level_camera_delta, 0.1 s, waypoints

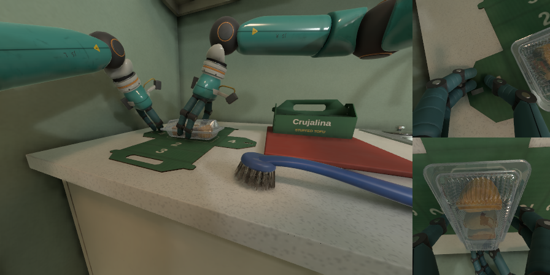R -34 73 396, -33 93 15, -40 0 -92, 92, tips 0 -57 146, 12 51 146, -12 54 147. L -166 80 468, 24 82 52, 69 24 -69, 12, tips 0 14 145, 12 -15 146, -12 -15 147. Base. Head -31 14. Camera 101, 0 25 97, 100 0 0

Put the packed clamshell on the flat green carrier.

R500500501500499500520t500489501i500515502m500512501 L498510501499501501512t500511504i500500500m500500499 B500500500 E501500
